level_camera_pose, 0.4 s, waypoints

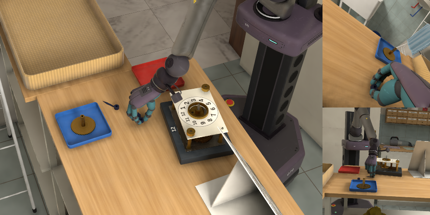R -6 1345 1175, 0 100 0, -96 0 -27, 9, tips 15 34 124, 24 57 125, 7 59 125, -10 43 56, -22 42 51. Camera 1363, 3 74 67, 100 -4 0
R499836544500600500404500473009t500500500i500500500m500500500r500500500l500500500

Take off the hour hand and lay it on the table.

R499837544500600500404500473000t501516495i498492497m499492497
